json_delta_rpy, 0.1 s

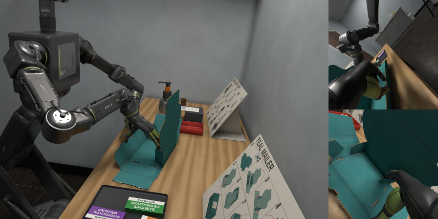R 464 -96 880, -8 0 -100, 99 13 -8, 96, tips 15 -21 118, 21 115 119, 4 116 120, -11 117 116, -28 113 96. L 376 35 892, 18 -35 -92, 9 94 -33, 6, tips 15 -32 124, 16 -61 125, 6 -44 74, -10 -41 66, -21 -40 60. Base. Camera 634 -1111 1394, -8 94 -32, 99 12 8

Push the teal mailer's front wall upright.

{"left": {"position": {"x": -0.8, "y": -18.6, "z": -12.8}, "rotation": {"roll": -0.2, "pitch": -0.1, "yaw": -0.2}}}
